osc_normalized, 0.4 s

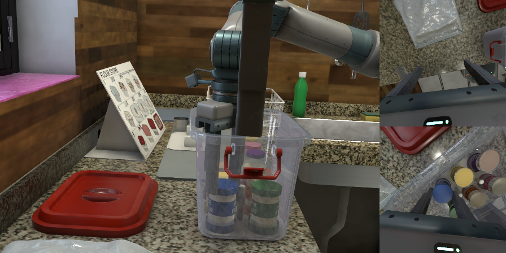R 518 236 101, 0 0 -100, -59 -80 0, 58. L 481 556 310, 0 0 -100, 0 -100 0, 128. Base. Camera 485 1005 392, 13 -96 -23, -99 -14 4

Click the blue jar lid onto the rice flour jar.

[-0.002, -0.006, 0.002, 0.000, 0.000, 0.000, -0.14, 0.000, 0.000, 0.000, 0.000, 0.000, 0.000, -1.00, 0.000, 0.000, 0.000]
